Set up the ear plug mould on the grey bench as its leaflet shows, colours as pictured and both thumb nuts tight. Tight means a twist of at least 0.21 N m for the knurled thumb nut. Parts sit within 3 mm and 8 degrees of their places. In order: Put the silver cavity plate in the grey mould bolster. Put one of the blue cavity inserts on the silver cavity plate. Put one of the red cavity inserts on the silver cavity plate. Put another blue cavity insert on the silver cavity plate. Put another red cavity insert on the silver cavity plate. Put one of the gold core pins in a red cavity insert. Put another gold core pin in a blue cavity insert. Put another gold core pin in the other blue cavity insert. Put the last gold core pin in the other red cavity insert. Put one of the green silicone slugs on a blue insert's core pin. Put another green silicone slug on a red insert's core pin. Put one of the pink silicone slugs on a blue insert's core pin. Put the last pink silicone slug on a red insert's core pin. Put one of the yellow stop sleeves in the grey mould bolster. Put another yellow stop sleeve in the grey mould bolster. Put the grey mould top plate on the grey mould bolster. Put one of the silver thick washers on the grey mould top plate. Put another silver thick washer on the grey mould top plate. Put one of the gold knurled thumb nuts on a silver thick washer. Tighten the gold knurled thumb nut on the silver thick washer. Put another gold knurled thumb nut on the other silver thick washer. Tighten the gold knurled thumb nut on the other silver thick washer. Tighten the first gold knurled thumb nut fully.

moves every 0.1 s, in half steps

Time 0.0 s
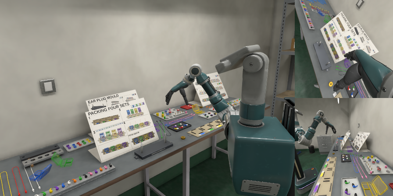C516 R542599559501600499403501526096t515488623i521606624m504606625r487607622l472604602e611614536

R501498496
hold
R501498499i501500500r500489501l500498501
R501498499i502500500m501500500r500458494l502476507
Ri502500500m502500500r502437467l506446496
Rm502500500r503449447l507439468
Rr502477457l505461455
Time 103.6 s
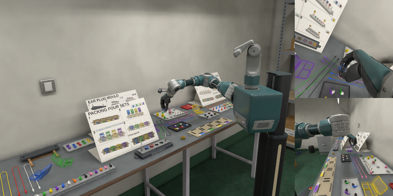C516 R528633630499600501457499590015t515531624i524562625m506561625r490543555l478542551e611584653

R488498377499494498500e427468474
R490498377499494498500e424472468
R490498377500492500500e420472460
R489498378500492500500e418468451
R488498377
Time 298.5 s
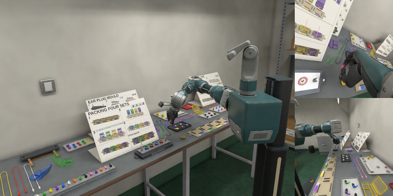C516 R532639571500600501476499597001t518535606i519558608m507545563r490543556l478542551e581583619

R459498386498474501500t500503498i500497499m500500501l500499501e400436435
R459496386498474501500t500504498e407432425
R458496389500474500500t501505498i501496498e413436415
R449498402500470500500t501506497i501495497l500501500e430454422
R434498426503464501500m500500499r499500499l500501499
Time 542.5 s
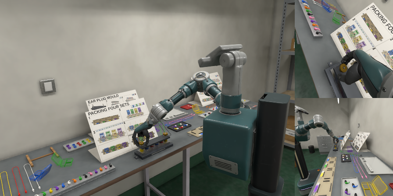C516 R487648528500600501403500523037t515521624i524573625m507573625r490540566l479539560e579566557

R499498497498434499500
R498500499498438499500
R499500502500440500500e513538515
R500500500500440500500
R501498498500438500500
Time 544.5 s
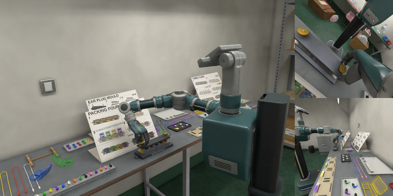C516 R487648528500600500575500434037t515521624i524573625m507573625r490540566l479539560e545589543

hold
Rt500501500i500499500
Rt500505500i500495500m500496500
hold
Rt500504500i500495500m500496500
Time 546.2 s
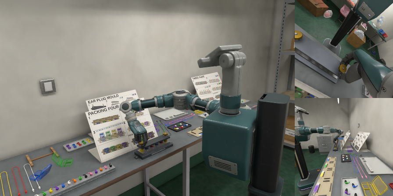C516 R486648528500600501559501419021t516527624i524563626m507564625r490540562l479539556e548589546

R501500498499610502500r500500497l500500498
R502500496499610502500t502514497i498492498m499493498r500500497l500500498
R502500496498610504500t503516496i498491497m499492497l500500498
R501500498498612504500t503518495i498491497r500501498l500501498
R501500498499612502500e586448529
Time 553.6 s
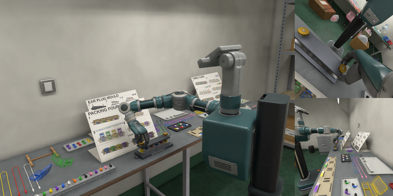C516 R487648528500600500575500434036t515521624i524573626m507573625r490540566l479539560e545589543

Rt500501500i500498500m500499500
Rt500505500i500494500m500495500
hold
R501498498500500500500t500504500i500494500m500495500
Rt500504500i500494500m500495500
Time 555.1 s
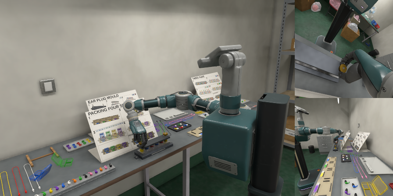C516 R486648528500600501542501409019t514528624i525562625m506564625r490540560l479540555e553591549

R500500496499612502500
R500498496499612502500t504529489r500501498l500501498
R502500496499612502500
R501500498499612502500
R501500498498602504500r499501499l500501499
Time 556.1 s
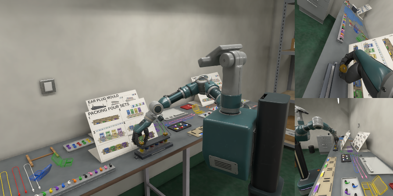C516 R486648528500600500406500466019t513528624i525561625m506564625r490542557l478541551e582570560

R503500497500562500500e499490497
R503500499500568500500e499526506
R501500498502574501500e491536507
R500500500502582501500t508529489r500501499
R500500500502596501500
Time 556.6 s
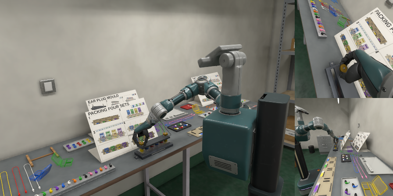C516 R486648528500600499403500526019t512529624i525561625m507565625r490542556l478541551e580573560

R501498498502606501500e425500476
R501498498502606501500
R501498498503598499500e416496463
R503498499503580499500t510528489i496485495m499482492
R503498499503566499500
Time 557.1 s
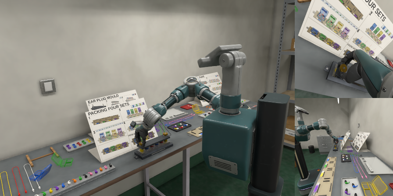C516 R486648528499600499454500589018t510530623i526561625m507566625r490543556l478541551e563572553

R504498500503560499500
R503498499501558498500t514527489i495484494
R503498499501558498500e457508475
R504498500501558498500
R505498498501560498500t515528489
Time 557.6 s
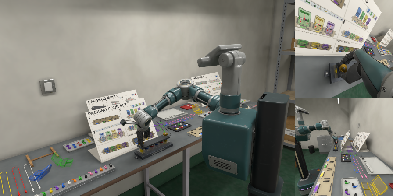C516 R486648528498600500501500600019t510530623i525561625m507566625r490543556l478541551e552575547

R506498496501560498500e463500471
R508498497501560498500t516529489i496485494e462488466
R508498497499558497500e465482465
R508498497499560497500t518529488m498480491e468490469
R509498495499554497500
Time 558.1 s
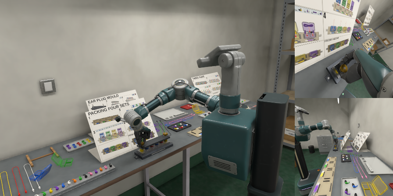C516 R485648529498600500547501588019t511529624i525561625m507566626r490543556l478541551e545572540

R509498493500534496500
Rt494521491i498489495m499485493
Rt490509497i499489496m499486495
Rt490507498
R503496484t492507497i498489496
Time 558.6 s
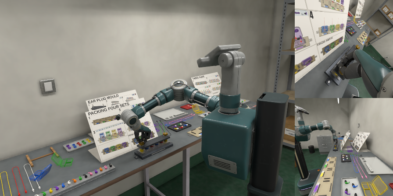C516 R486648530499600501561500580000t529551617i524555624m507559624r490543556l478541551e543573539

Rt491502500i498493498m499491496r500500501
Rt489488505i500505501m500502499r500500503l500500503
Rt487474507i501513501m500511500r500498508l501497505
Rt486470507i501513501m500513501r500498506l500498504
Rt484464507i500514501m500511501r500499503
Rt481462506i499508501m500505501r500500502l500500502
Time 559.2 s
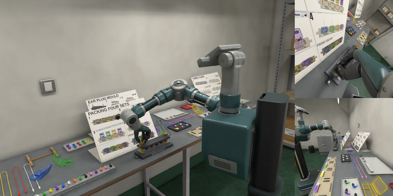C516 R486648531499600501561500579011t529544618i524569625m506572625r490541563l478539556e543573539

Rt479459505i499504500m500501500
Rt476457504r500500502
Rt474456503r500500502l500500502
Rt472455501
Rt470458500
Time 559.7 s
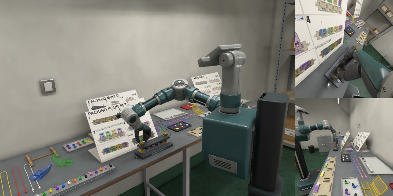C516 R487647532498600502563500578022t526536621i523573625m507573625r490541565l478539559e544573539

R499510467497494497500
Rt471459499
R500510465t471458499
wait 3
Rt472459498
hold
Rt473460499
Rt474460499
Rt475460500
Rt476460500
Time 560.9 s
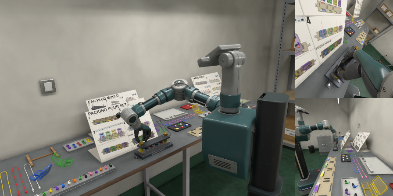C516 R486647532498600502563499578021t525537621i523573625m507573625r490541566l478539559e544573539

R499508471t476461500
R497506477
R496506483t477461500
R495504487
R495498487t480463500
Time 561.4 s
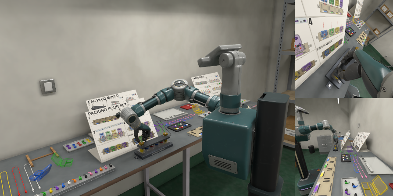C516 R486647534499600502562500578024t520534622i523573625m507573625r490541566l478539559e544573539

R494494484t484465500
R494488480t483467500
R498486490t495494500
R501486498t506514502
R504490495t509518502
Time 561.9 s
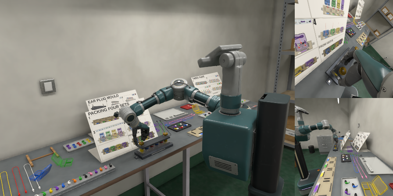C516 R485644531500600500560500580046t509511624i523573625m507573625r490541566l478539559e543572538

R506490485t508513501
R508492482t504506500
R506494485
hold
hold
hold
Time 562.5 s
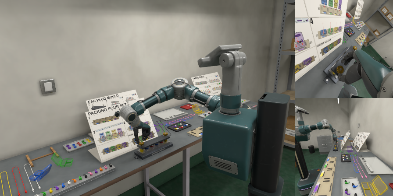C516 R486643529500600500560500580037t515521625i523573625m507573625r490541566l478539559e544571538

hold
R502500496
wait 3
R499500497500462500500
R501502498500422500500e532476521
R503502497500402500500
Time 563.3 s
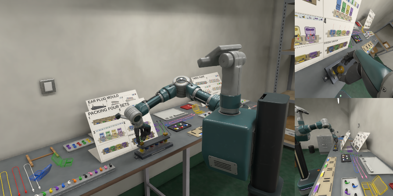C516 R486643529500600500530500595037t515521625i523573625m506573625r490541566l478539559e547569541

R504502495500400500500
R500502496500400500500e562480538
R499502497502402501500
R502502496502402501500
R502502496500402500500e581506544
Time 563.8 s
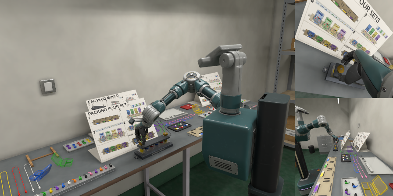C516 R486644528500600500446500584037t515521625i523573625m506573625r490541566l478539559e563565550

R501502498501400498500
R501502498501400498500e579510534
R501504498500400500500
R501504498499408502500e555498515
R498502499499440502500
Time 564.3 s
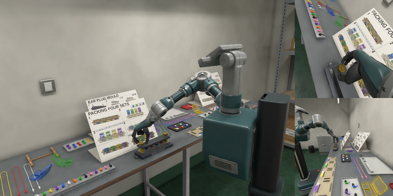C516 R487645528500600501401500516037t515521625i523573625m506573625r490541566l478539559e580566558

hold
hold
hold
hold
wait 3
R502500496501476498500e503488497
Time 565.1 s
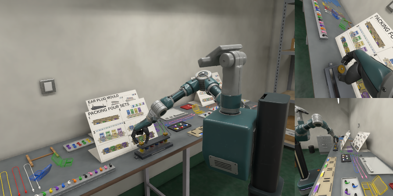C516 R486645528500600500401500512037t515521625i523573625m506573625r490541566l478539559e581565558

R502502496501450498500
R498502499500438500500
R498504499498438499500e515562522
R499502497500434500500e515590526
R503502499500432500500e506606522
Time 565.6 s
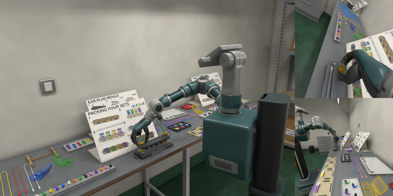C516 R486646528501600500407501464037t515521625i523573625m506573625r490541566l478539559e584574561

R501502498500422500500
R501504498500412500500
R500504496500404500500
R500504496500402500500
R500504496500400500500
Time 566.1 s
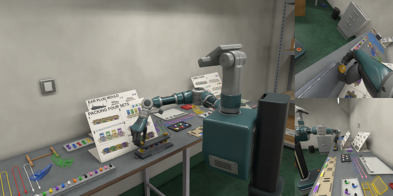C516 R486647528500600500456500410037t515521625i523573625m506573625r490541566l478539559e574590560

R499504497502400501500e411518463
R501504498503400499500
R502504496503400499500e406490450
R502504496503428499500
R501498498503466499500
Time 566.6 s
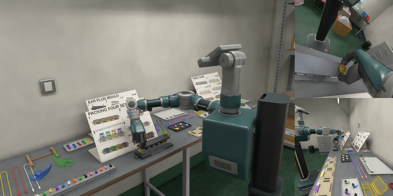C516 R486648528500600499535499406037t515521625i523573625m506573625r490541566l478539559e554592550

R502498501
hold
hold
hold
hold
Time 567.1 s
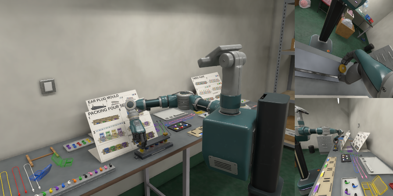C516 R486648528500600500538499408037t515521625i523573625m506573625r490541566l478539559e553592549

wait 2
Rt500505500i500495500m500495500
hold
Rt500505500i500495500m500495500
Rt500505500i500495500m500495500
Rt501500500i500495500m500495500
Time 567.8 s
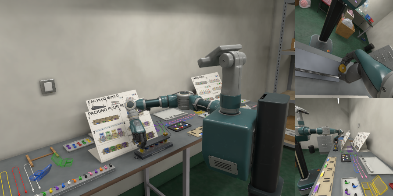C516 R486648528500600500538500408027t515525625i523567625m506567625r490541566l478539559e553592549

Ri500495500m500495500
Ri501500500m500495500
Rt500508498i500498499m500498499
Rt501518495i499494498m499495497r500500498l501500498
Rt501521495i498492498m499494497r500500497
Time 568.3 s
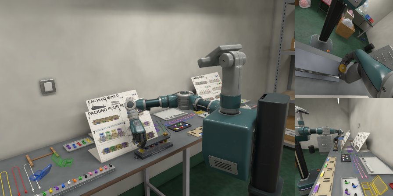C516 R486648528500600500538500408022t514527624i524564625m506564625r490541565l479539558e553592549

R502500496500510500500t502518495l501501497
R502498496500532500500i499492498m500493497r500500497
R502500496500548500500t503518495i499491497m500492497r500500497l501500498
R502500496499556502500t505521494i499491497m500491496l500500498e544498528
R500500496501556503500t506523493i498490497m500489495r500500497l500500498
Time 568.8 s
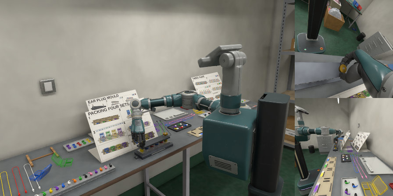C516 R487648528500600500506500400020t511528624i524562625m507565625r490541561l479540555e560592554

R499498497501556503500t508524492m499488495l500500498
R496500498500554500500r500501497l500501498
R496500498499556502500t510524492m498486494l500501498
R496500498499556502500
R496498498501556503500t513523493r499501498l500501499
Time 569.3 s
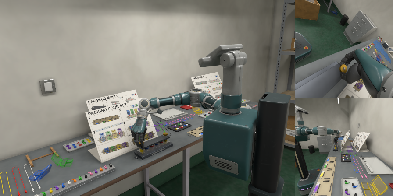C516 R487648528500600500461500408019t507529623i525562625m505564625r491541557l479541552e572591559

R494500499501556503500
R501500498500556500500t515523493i498490497m500489496r499501499l500501499e541474511
R503500497500556500500
R504500495500556500500i497488496m501492497
R504500495502556501500t517522493e529466504
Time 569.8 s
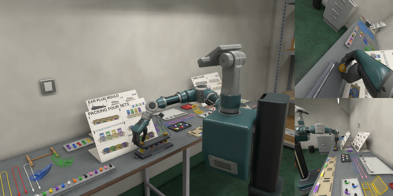C516 R486648529500600500423500436016t506531623i525564625m506561624r490542556l478542551e581586562

R504500495502556501500t520522493i496487495
R506500492500556500500
R507500490500556500500
R507500490500556500500t511519494i498489496e497458492
R507500488501556498500e489462491
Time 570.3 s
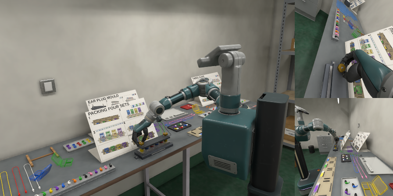C516 R486648530499600500402499479010t503536621i524564625m506559623r490542556l478542551e585576561

R507500490501546498500e490476493
Re493492497
hold
Rt515516495i498485496m499492497
hold
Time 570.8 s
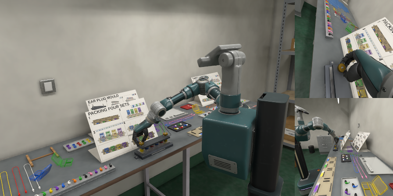C516 R486648530500600500400500495006t502539620i525564625m506558623r490542556l478542551e584572561

Rt513515496i498486496r500501500
R504498486t512507498i498491497m500499499r500500502l500499501
Rt509494502i499501499m501509502r500499504l501498505
Rt507484503i500508499m501515502r500499506l501497506
Rt508483503i500508500m501515502r500499504l501498506
Rt511486502i499507500m500511501
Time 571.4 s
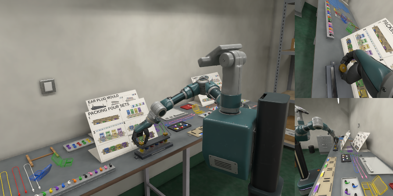C516 R487648528500600500400500494030t508525623i525571625m506570625r490541562l479539557e584572560

Rt509493501i499503500m500504500r500500502
Rt505498501i499500500m499500500r500500502l500500502
Rt501502500m500498500r500500502
Rt499502500r500500502
hold
Rr500499501
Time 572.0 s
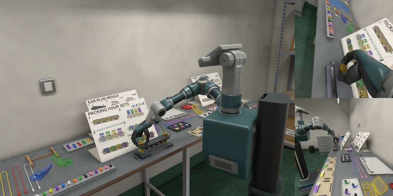C516 R486648529500600500400500494037t515520624i523573625m506573625r490541565l478539560e583572560

Rr500499501
hold
Rt500505500i500496500m500495500
hold
Ri500495500m500495500
Rt500504500i500496500m500495500
Rt500504500i500496500m500495500
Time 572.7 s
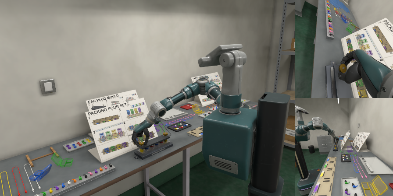C516 R486648529500600500400500494026t515525624i523567625m506567625r490540566l478539560e583572560

Rt500504500i500495500m500495500
Rt500501500i500499500m500499500
Rt501512497i499495499m500494498r500500499l501500499
Rt502524492i499490496m499489495r500500497l501500497
Rt503531488i498486495m499485493
Ri498486495r500500497l501500497
Rt503530488i498485495m500485493r500500497l501500497
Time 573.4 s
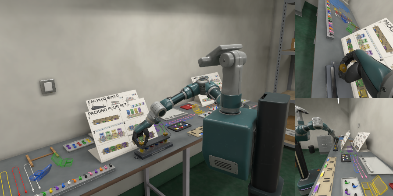C516 R486648529500600500400500494020t516529624i524564625m506564625r490540563l479539557e583572560

hold
Rr500500497l500500498
Rr500501497l500500498
R500498496500504500500
R502498496500520500500
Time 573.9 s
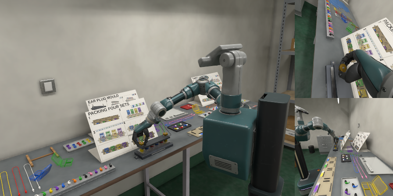C516 R486648529500600500400500495020t516529624i525564625m506564625r490541559l479539553e583572560

R501498498499538502500r500501498l500501499
R499498497501548503500
R499498497502550501500e480500496
R500498500502550501500t508529488r500501499l500501499
R500498500500552500500
